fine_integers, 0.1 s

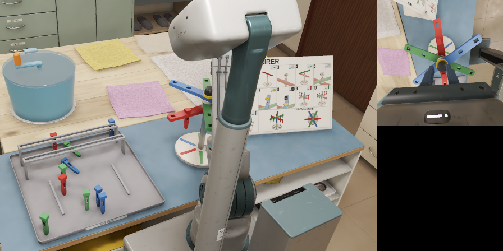R 520 -275 1148, 1 0 -100, -100 4 -1, 31. Base. Camera -497 534 1901, 65 -46 -60, -51 -85 10
51986,-27515,114848,-21650,22594,-118,3078,0,0,0

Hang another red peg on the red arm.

51949,-22301,116138,-23360,20649,-11,3078,4,0,5
